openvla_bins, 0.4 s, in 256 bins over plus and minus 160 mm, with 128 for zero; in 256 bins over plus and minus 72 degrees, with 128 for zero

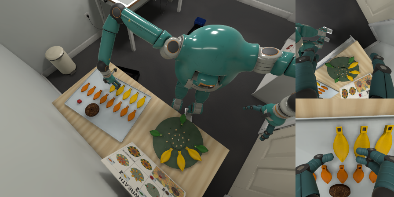R -263 -97 1041, 5 42 91, 86 44 -25, 50, tips 0 -34 131, 12 33 132, -12 33 132. L 507 112 643, 6 42 90, 13 89 -43, 126, tips 0 75 145, 12 -74 147, -12 -74 147. Base. Camera 1711, -5 -43 -90

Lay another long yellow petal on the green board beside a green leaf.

122 125 135 128 128 128 100 128 128 128 128 128 128 128 128 128 128 128 128 128 128 128 255 128 128 128 128 128 128 128 128 128 128 128 128
